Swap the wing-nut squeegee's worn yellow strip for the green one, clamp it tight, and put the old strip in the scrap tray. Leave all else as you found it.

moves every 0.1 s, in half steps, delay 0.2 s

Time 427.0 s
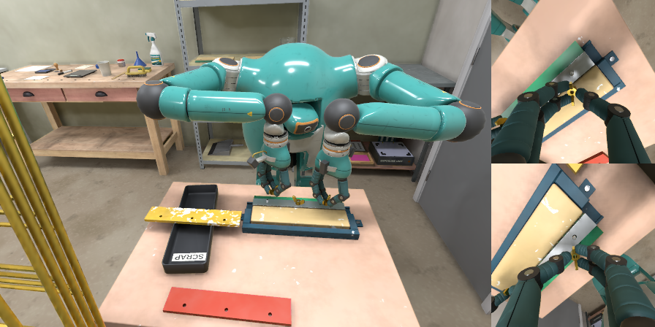C532 R516613399499600501437499578005t500489645i512510647m488512646e444551412 L550613386499600501563502422005t500512645i512488646m488492647e623565397

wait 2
R490502492 L510502508
R480504484501500502500 L518504517498500501500i500507497
R480508484 L518508517
R482512488 L514510515e518498505
R489512490 L508510509
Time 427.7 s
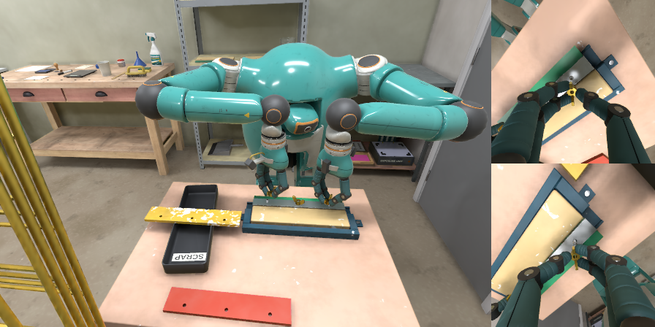C532 R514614397499600502437498578005t500489645i512510647m488512646e442551412 L552614388499600501562501422005t500512645i512489646m488492647e626566398

R496508498 L501508502
R502504499
R503502501
R501502502 L499502498
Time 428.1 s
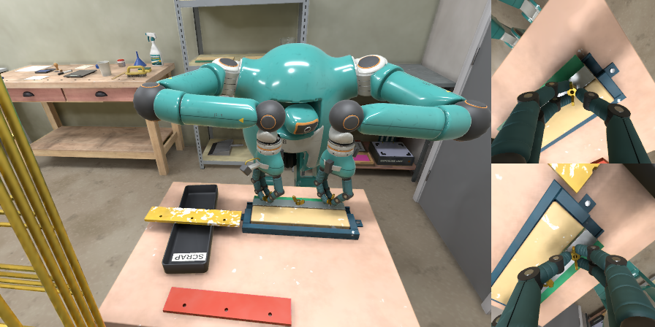C532 R512616395499600502437498578005t500489645i512510647m488512646e441553413 L554616390498600500562501422005t500512645i512489646m488492647e628566399

R499502503 L501504497
R497500499 L502502499
R496500498 L503502501
R501500497 L501502502
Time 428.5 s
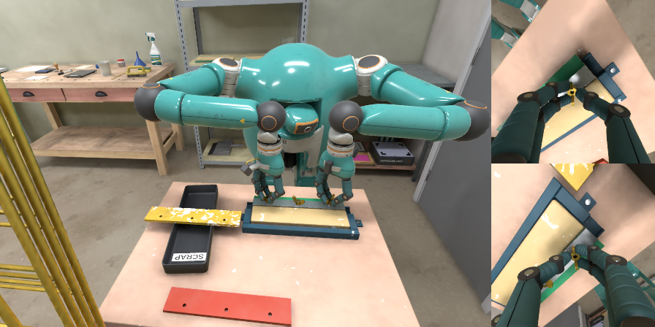C532 R512617396499600502437498578005t500489645i512510647m488512646e441553413 L554616390498600501562501422005t500512645i512489646m488492647e628566399

L499502503
R502502499 L498502501
R501502502
hold
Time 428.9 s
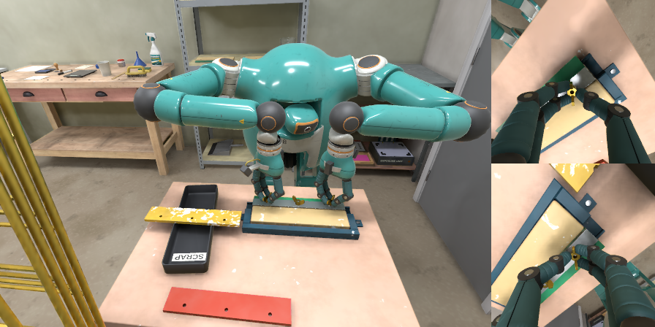C532 R512617395499600502437498578005t500489645i512510647m488512646e441553413 L554617390498600501562501422005t500512645i512489646m488492647e628566399

hold
hold
R500502500t500504498i500497499m500496499 L500502500t500496499i500503499m500503499
R500504500t500501500i500499500m500499500 L500504500502500499500t500499500i500501500m500501500
R500504500499500498500t500498500i500502500m500502500 Lt500501500i500499500m500498500
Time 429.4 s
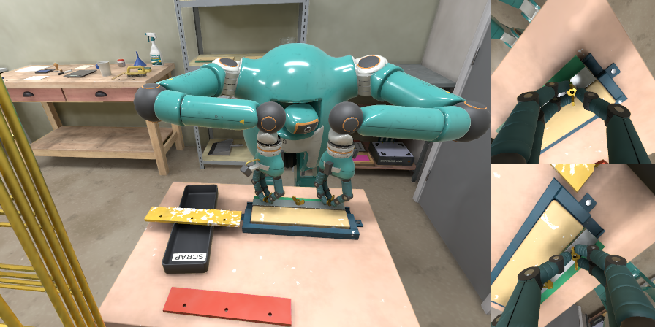C532 R512617395499600502437498578005t500489645i512510647m488513646e441553413 L554617390498600501562501422005t500512645i512489646m488492647e628566399

R500500500t500497500i500503500m500503500 Lt500503500i500497500m500497500
R500488500t500496500i500504500m500504500 Lt500504500i500496500m500495500
R499474503t500491500i500510500m500508500 Lt500508500i500491500m500488500
R495472508t500486500i500514500m500512500 Lt500512500i500487501m500484500
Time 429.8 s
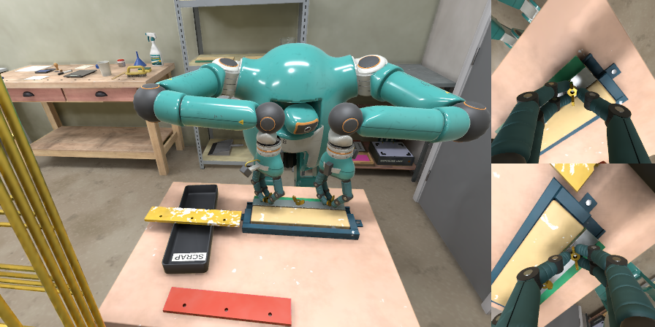C532 R512617395499600501437499578008t500487645i512511647m488514646e440553413 L554617390499600501562502422008t500514646i512488646m488491647e628567399

R489478512m500509500 Li500490501m500487500
R477486527t500493500i500507500m500505500 Lt500506500
R468494539 Li500497500
R468502539e466490524
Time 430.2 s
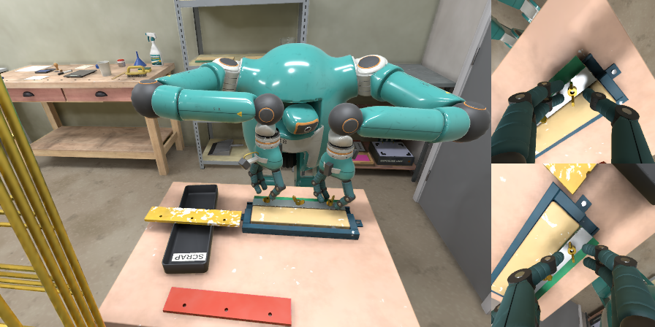C532 R511612397499600501437499578031t500475646i512523647m488524646e439551414 L554617390499600501562502422031t500525646i512477647m488477647e628567399

R473510532
R485520517
R497526507 L497498499
R513520506 L479496501
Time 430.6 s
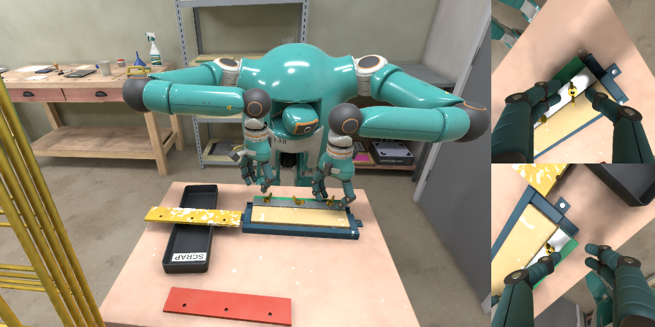C532 R504612405499600501437499578036t500473646i512526647m488526646e432549419 L554617390499600501562502422036t500527646i512474647m488474647e628567399

R526512507 L462494508
R538506492 L454496520
R539502472 L457500533
R517500456 L483502544
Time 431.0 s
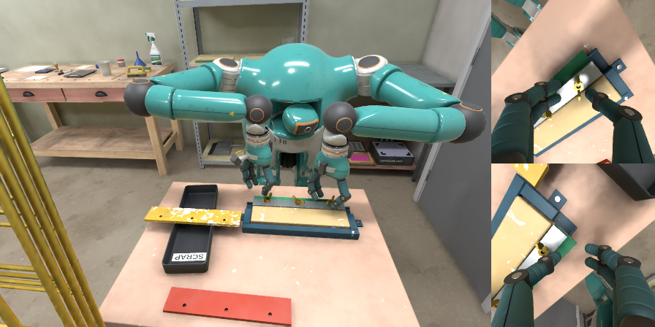C532 R507616407499600501437499578036t500473646i512526647m488526646e434552418 L549616391499600501562502422036t500527646i512474647m488474647e624567397

R486500449t500498500 L513500549
R462500467t500497500 L538500530
R447500496 L552502502t500498499
R455500527t500499500 L543502475
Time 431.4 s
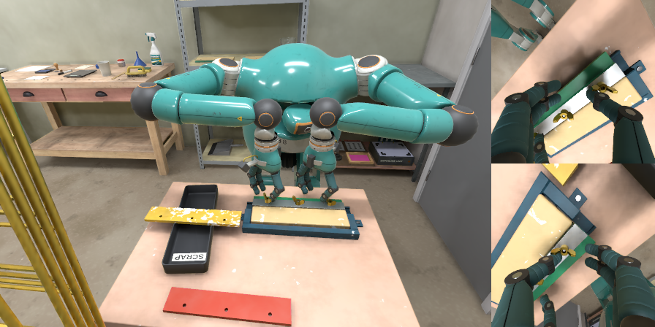C532 R510617398499600501437498577035t500474645i512526647m488526646e438553415 L546616400499600501562502422037t500528646i512474647m488474647e620568396

R479502549t500501500 L520500454
R514502548t500502500e503494498 L487500451t500502501
R539502532t500503500 L460500464t500503501
R550500503t500503500 L448500498
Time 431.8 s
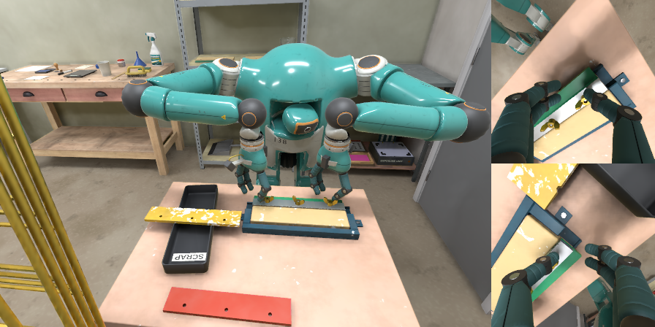C532 R502617403499600501437499578039t500470646i512526647m488526646e430552420 L554617396499600502562502422033t500525645i512474647m488474647e628567399

R545500473 L454500528t500501500
R518500455 L482502545
R486500449 L513502549
R461500468t500498500 L539500532t500498500
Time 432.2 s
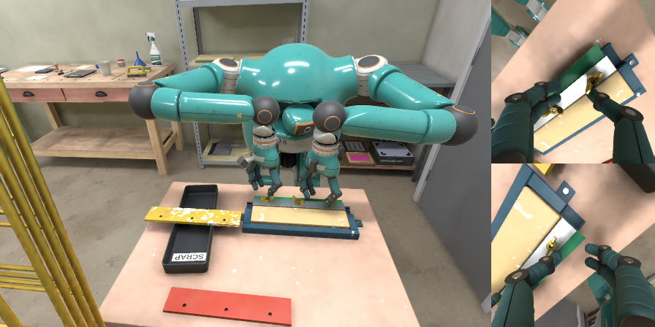C532 R511617404499600501437499578034t500475645i512526647m488526646e438553415 L545617394499600502563502422038t500529646i512474647m488474647e619568396

R446500494t500498500 L553500504t500497500
R457502525 L543502475t500499500
R481502548 L520502454
R513502549 L487500451t500502500
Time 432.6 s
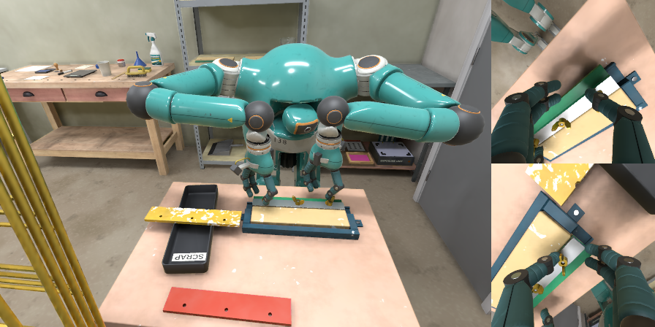C532 R505617397499600501437499578037t500472646i512526647m488526646e434553418 L551617401499600501562502422035t500526645i512474647m488474647e626568398

R539500534t500502500e529496479 L460500464
R550500503t500503500 L448500498t500502500
R546500472 L455500527t500501500
R517502453 L483502547
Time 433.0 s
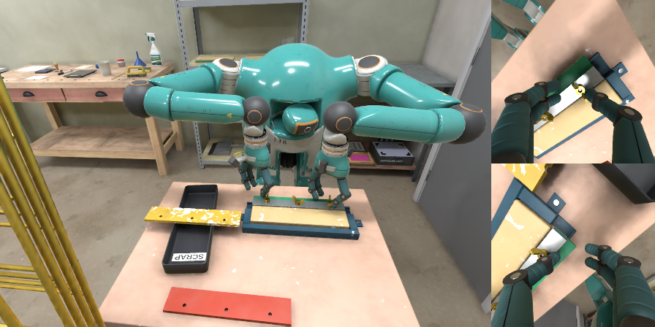C532 R506617407499600501437499578036t500473645i512526647m488526646e433552418 L550617392499600502563502422036t500527645i512474647m488474647e624568398

R486500449t500498500 L513500549
R461500468 L538500530t500498500
R447500496t500498500 L553502504t500497500
R457502525t500499500 L543502475t500499500
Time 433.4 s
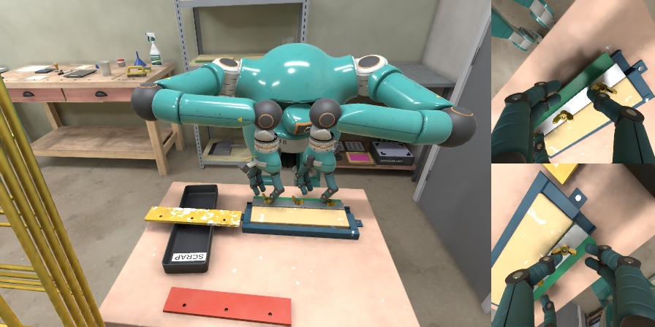C532 R510617398499600501437498578034t500475645i512526647m488526646e438553415 L546617400499600501562502422038t500529646i512474647m488474647e620568396

R480502546 L520500454
R512502547 L487500451t500502500
R539500534t500502500 L461500466
R551500505 L450500497
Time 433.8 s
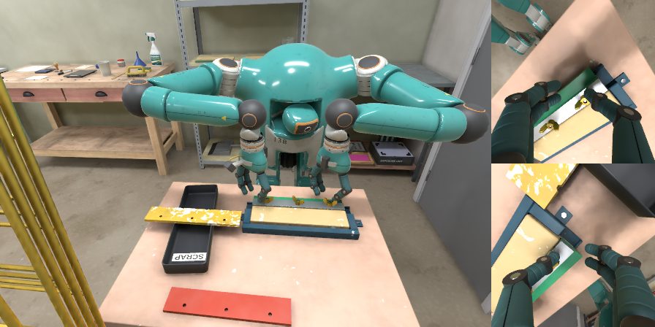C532 R502617402499600501437499578038t500471646i512526647m488526646e430552420 L554617396499600502562502422034t500525645i512474647m488474647e628568399

R546500472t500501500 L455500527t500501500
R520500454e525496484 L480500546
R486500449 L511502550
R461500468t500498500 L539502532t500498500
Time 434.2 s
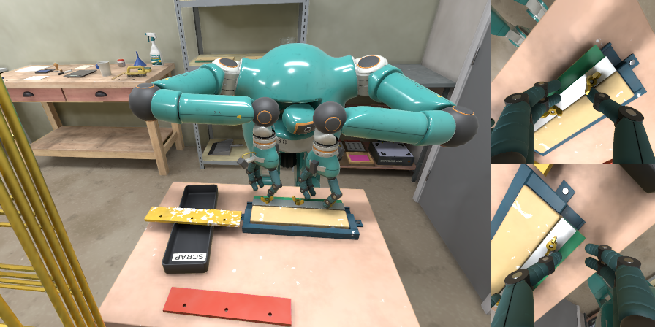C532 R511617404499600501437499578034t500474645i512526647m488526646e438554415 L545617394499600501563502422038t500529646i512474647m488474647e619568396

R447500496 L554502506t500497500e554490517
R458502527 L542500473
R480502546 L519500452
R508502545 L492502455t500502501
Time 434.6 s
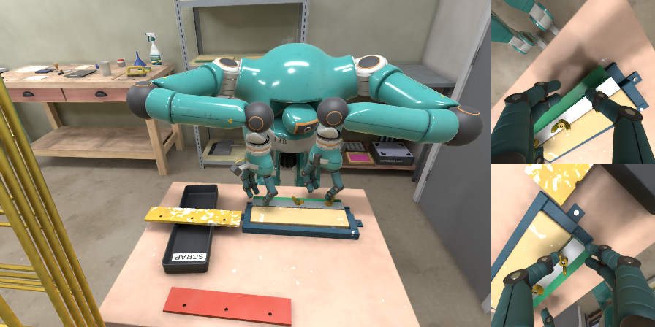C532 R505617397499600501437499578037t500472646i512526647m488526646e434552418 L551617401499600501562502422035t500526645i512474647m488474647e626568398

R528500532t500502500 L471500466
R538500514t500503500 L464500485t500503501
R531500499 L471500502
R506500501 L496500500
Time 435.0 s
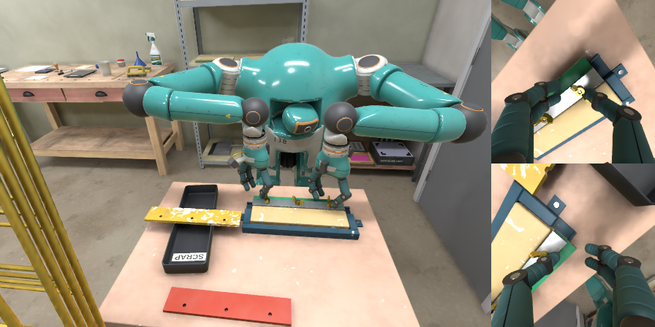C532 R505617406499600501437499578036t500472645i512526647m488526646e432552419 L551617392499600502563502422035t500527646i512474647m488474647e625567398

R484498508 L516500492t500499499
R484488508t500499500 L517500494
R494476502t500499500 Lt500499499
R500472493
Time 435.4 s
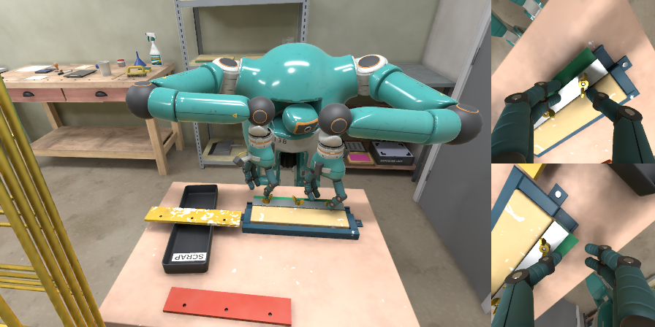C532 R507617407499600501437499578034t500474646i512526647m488526646e434553418 L549617391499600501562502422037t500528646i512474647m488474647e623567397

R503478486t500499500
R505490471
R507498455
R507504455
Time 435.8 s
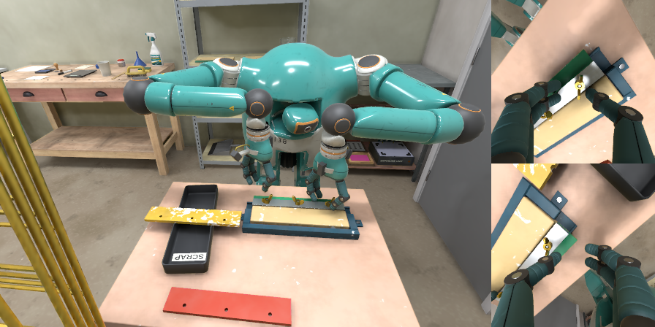C532 R506612405499600501437499578035t500473646i512526647m488526646e434550418 L550617391499600501562502422036t500527645i512474647m488474647e624567398

R506512465
R503522479
R500526493
R500518500
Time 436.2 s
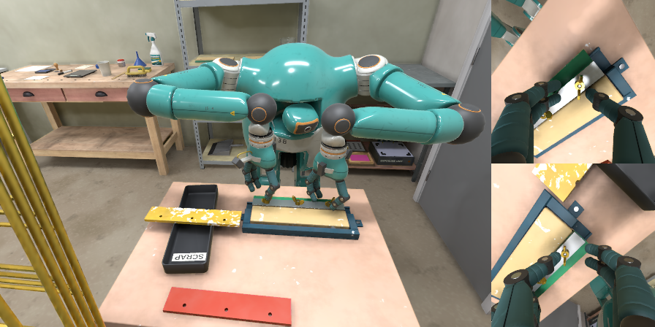C532 R508613397499600501437498578036t500473646i512526647m488526646e436551416 L550617391499600501562502422036t500527645i512474647m488474647e624567398

hold
hold
hold
hold
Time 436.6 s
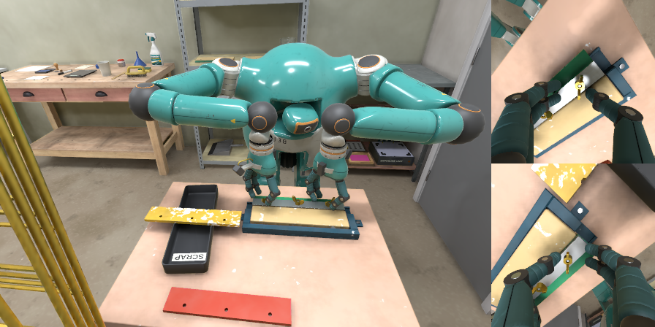C532 R508617396499600501437499578036t500473646i512526647m488526646e437553416 L550617391499600501562502422036t500527645i512474647m488474647e624567398

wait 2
R503502498499516498500t500509500i500491500m500492500e502494499 L503500498499512498500t500492500i500509500m500509500
R508504497497532499500t500512500i500487500m500489500 L508500497496526498500t500488500i500512500m500513500
R509504499497536499500t500512500i500487500m500489500 L509500496497528499500t500488500i500512500m500513500
R509504499499534498500t500504499i500496499m500497500 L508500497500526500500t500497499i500503499m500504499
R504502500502532499500t500514495i500489496m500489497 L504502500502528499500t500487495i500511496m500511496
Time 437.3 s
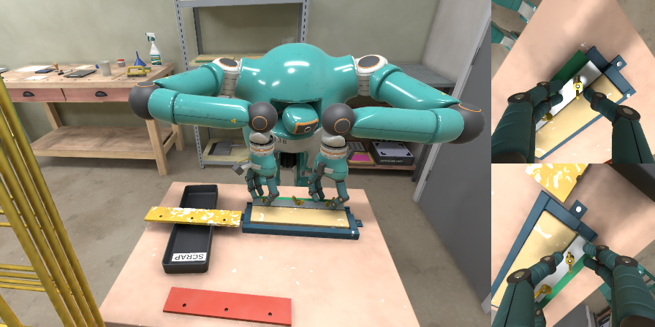C532 R509617396500600500447500585024t500479646i512520647m488521646e437553415 L551618390500600500555500416025t500522645i512479647m488480647e625567398

R503502501500536500500t500502499i500498499m500499499 L503502501500536500500t500497499i500503499m500503499
R502502503500554500500t500511496i500491497m500492497 L501500502500554500500t500487496i500510497m500511497
R502500506500572500500t500513494i500490496m500489496 L499500503500572500500t500482491i500516493m500514494
R499500506500580500500e500496500 L500500504500580500500t500482491i500516493m500513494
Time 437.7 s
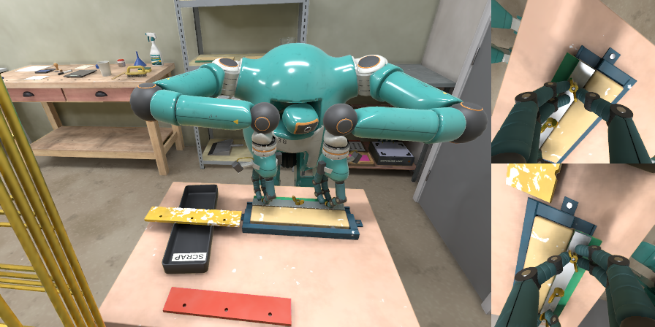C532 R510618396500600500471500596006t500489644i512510645m488513646e438553415 L552618390500600500534500406006t500512643i512488645m488490645e626567398

R502500506502582499500t500513494 L500500504503582501500t500489495i500513495m500505498
R502500506502582499500t500511495i500497499m500491497 L500500504503582501500t500494498i500509498m500500501
R503502505500584500500t500510496i500498500m500492498 L503500505500582500500
R503502505500584500500t500509496i500499500m500493498 L503502505500582500500t500495498i500508497
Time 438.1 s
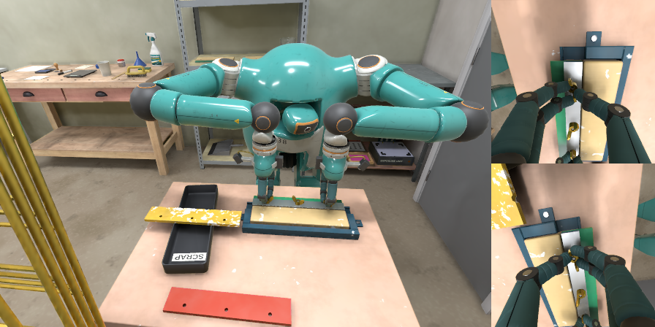C532 R510618396500600500528500596001t500490644i512504643m488511645e438553415 L552618391500600500476500403000t500510643i512488645m488496643e626566398

R503500505500582500500t500508497m500493498e502496499 L502502503500582500500t500496498i500506498m500499500
R505502504500582500500t500506497i500501500m500495498 L504502502501584502500t500497498i500505498m500498500
R505502504500582500500t500505498i500502501m500496498 L504502502501584502500t500497499
R507502503502582499500t500504498m500496499 L506502501500582500500
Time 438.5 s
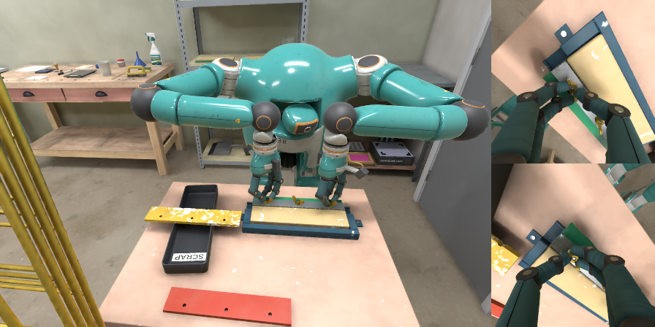C532 R510618397500600500584500554002t500489644i512504643m488512646e438553415 L552617392500600500419500441003t500511644i512487646m488495644e627565398

R506502501501584497500i500502501m500496499 L506502501502582499500t500495498i500507497
R506502501499582498500t500506498m500495499e503496498 L504502500502582499500t500493498i500508498m500501500e506490501
R506502498500582500500i500499500m500494498 L506502498500584500500i500508497
R506502498502584499500t500507498m500493498 L506500498501584502500t500493497i500509497m500502499
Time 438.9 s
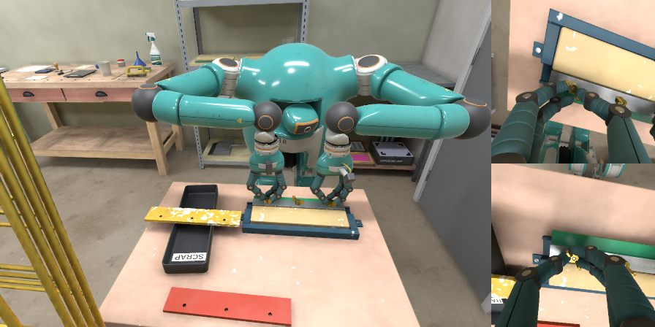C532 R511618398500600500600500502005t500488644i512506644m488514646e439554414 L553618392500600500400500492005t500512644i512487646m488494644e627564398

R503502498502580499500t500508497 L503502498503580501500t500493497i500509497
R503502498500560500500m500493498 L503502498500560500500t500494497i500508497m500499500
R503502498500542500500t500507497i500501500 L503502498500540500500t500494498m500499501
R502502496500532500500t500506498m500493498 L501502497500532500500i500509497
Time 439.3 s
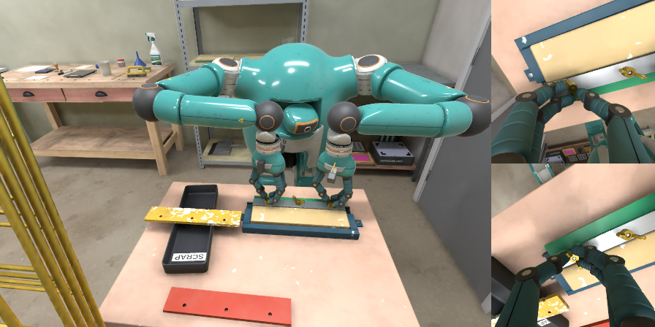C532 R512618398500600500584500445006t500487645i512505644m488515647e440554414 L554617392500600501414500551005t500513645i512485647m488495644e628563399

R502502496500530500500 L501502497500530500500t500491497i500511497m500501500
R502502496500530500500 L501502497500528500500i500511496m500502499
R502502496500530500500 L501502497500528500500
R501504497500530500500e500494500 L501502497500530500500t500492497
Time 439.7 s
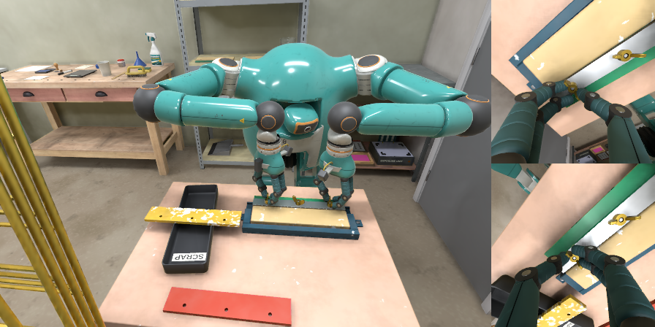C532 R513617397500600500567500425007t500486645i512506644m488516647e440554413 L555617392500600500430500571007t500514645i512485647m488494645e629563399

R500500500500496500500 L500500500500496500500i500510496m500499500
hold
Li500510497
Lt500493497
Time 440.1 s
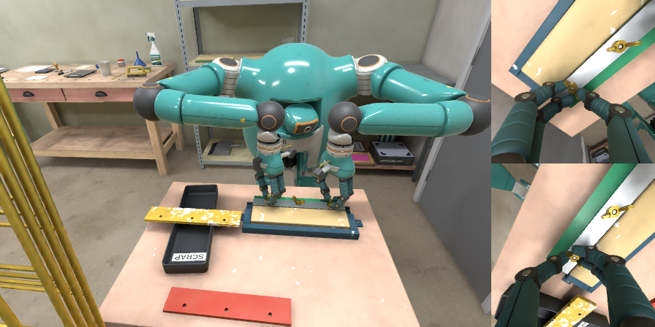C532 R513617397499600500559501419007t500487645i512506644m488516647e440553413 L555617392500600500437500578006t500514645i512485647m488496644e629563399

hold
hold
R501500497500510500500t500505498i500501501m500493498 L501500497500510500500
R501500497500520500500t500504498i500502501m500494498 L501500497500520500500
R501500497500524500500 L502500499500524500500
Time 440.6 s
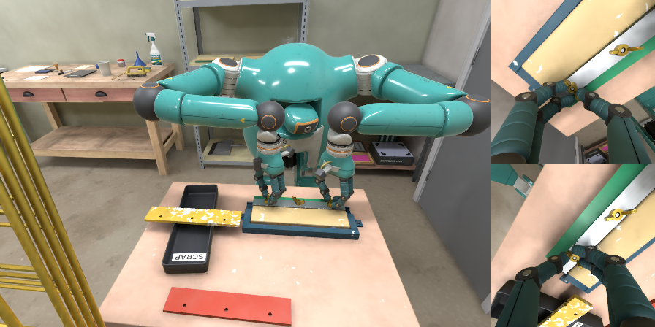C532 R513617397499600500560501420007t500487645i512506644m488516647e440553413 L555617392500600500436500577006t500513645i512485647m488495644e629563399

R502502499500524500500 L502502499500524500500
R500500500500500500500t500507497i500500499m500492497 L500500500500500500500
hold
Ri500499500
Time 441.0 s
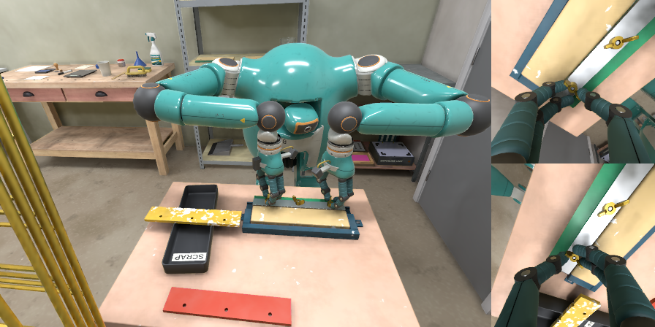C532 R513617397499600500549500413010t500485645i512507645m488517647e441553413 L555617392500600500447500585008t500515645i512484647m488494644e629563399

Rt500506498
hold
Rm500493498
R500500500500496500500t500503499m500497499 L500500500500496500500t500496498i500505498
R500500500500486500500t500499500m500501500 L500500500500486500500t500501500i500499500
R500494500500482500500t500498500i500502500m500502500 L500496500500482500500t500502500i500498500m500498500
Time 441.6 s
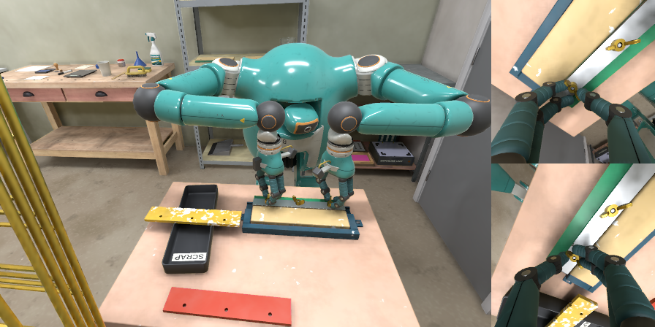C532 R513617397500600500553500415009t500486645i512507645m488517647e440553413 L555617392500600500442500582007t500514645i512485647m488494644e629563399

R500488500500480500500t500497500i500504500m500503500 L500488500500480500500t500503500i500496500m500497500
R500476500500478500500t500496500i500505500m500504500 L500476500500478500500t500504500i500496500m500495500
R500466500500478500500t500491500i500513501m500508500 L500466500500478500500t500509500i500492499m500487501
R499468498500486500500t500484500i500521501m500515499 L498472501500478500500t500513500i500489499m500481502
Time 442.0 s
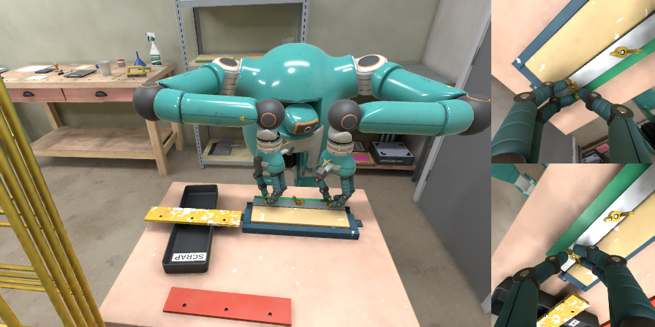C532 R513615397500600500565500424013t500484645i512509645m488519647e440553414 L555615392500600500431500572012t500517645i512482647m488493644e629562399

R495480496500498500500t500480500i500526501m500519499 L493488500500478500500m500483502
R481490489500516500500t500484500i500520501m500514500 L484498501500470500500i500494500m500488502
R463496476500532500500 L475500502500454500500
R446498468500546500500 L467502505500440500500
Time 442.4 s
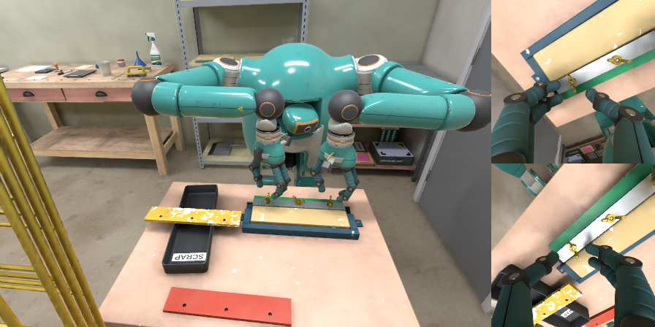C532 R512610397500600500570500429048t500467646i512530646m488534647e440550414 L554611392500600500419500559037t500529645i512472646m488476646e628559398

R435500461500558500500 L461502506498430501500
R429500456500564500500i500501500e462490529 L458500506497424499500m500499500
R429498456499564498500i500501500 L459500503499424498500
R436498460499558498500 L460502504500424500500
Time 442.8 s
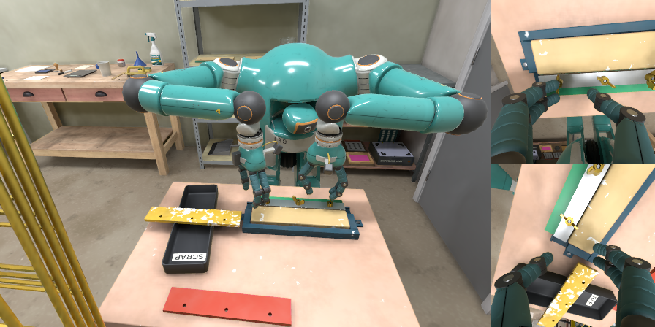C532 R499609389500600500538500408060t500461645i512538647m488539647e433549419 L546611393500600500401500515041t500530645i512471646m488472647e621560396

R445500466500550500500 L458502506498424501500
R459500474501538502500 L462502503498428501500
R473500484500524500500 L466500503500436500500
R486500493500512500500 L473500503500450500500
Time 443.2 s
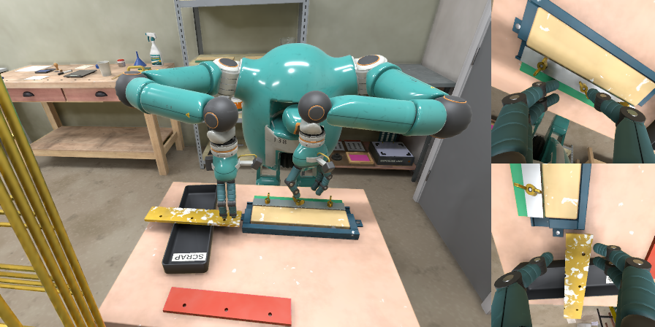C532 R486609380500600500497500400061t500461645i512538647m488539647e426548424 L537611393500600500409500459042t500530645i512471646m488471647e612561394

L483500504500468500500
L491500501500482500500
hold
hold
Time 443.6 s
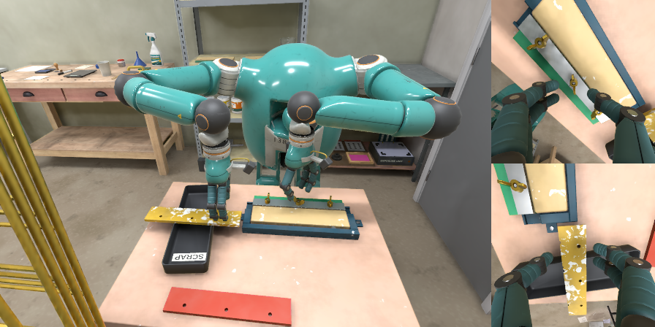C532 R483609379500600500489500401061t500461645i512538647m488539647e425548425 L532611394500600500428501431042t500530645i512471646m488471647e606561393

hold
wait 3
R500512500 L501510502500504500500t500496500i500505500m500505500
R499524498 L501518502500508500500t500489500i500512500m500512500
R499532498 L500524500500510500500t500489500m500512500
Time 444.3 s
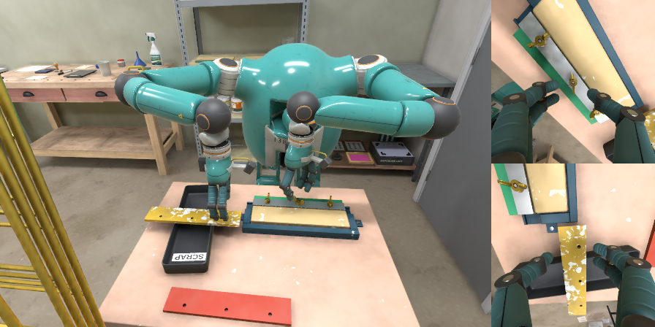C532 R484609379500600500489500401061t500461645i512538647m488539647e425548425 L532611394500600500428500431042t500530645i512471646m488471647e605561393

R500534500 L500524500498510501500t500489500i500512500m500512500
R500530500 L500520500500510500500t500497499i500503499m500503499
R500522500 L500514500500508500500t500487495i500510496m500510496
R500512500 L500506500500514500500t500496500i500504500m500504500
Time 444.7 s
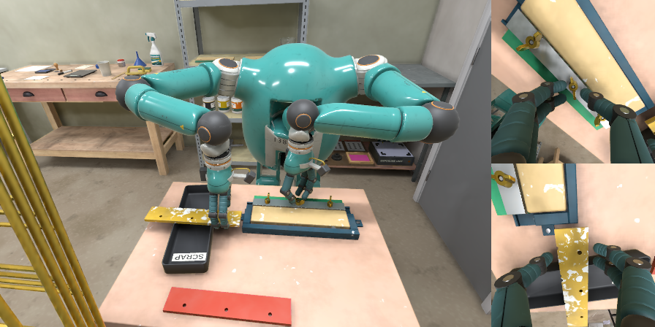C532 R483616379500600501489501401061t500461645i512538647m488539647e425551425 L532617394500600500423500436017t500518645i512484647m488484647e606564393

L503502501500526500500t500498501
L503500501500550500500t500500501i500501500m500500501
L503502501500572500500t500488494i500510496m500509496
L504502500502580499500t500478488i500517492m500516492
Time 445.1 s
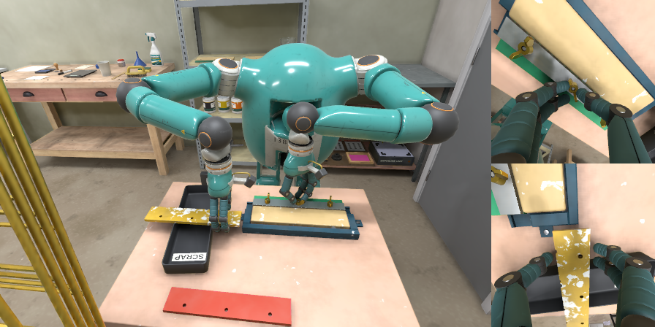C532 R484618379500600500489500401061t500461645i512538647m488539647e425552425 L532618394500600500413500450009t500514645i512487646m488488646e606564393

L504500500502582499500t500483491i500514494m500512494
L504500500501582502500t500484493i500516494m500507497
L506500498501582502500t500486494i500515494m500504499
L506500498500582500500t500487494m500503499
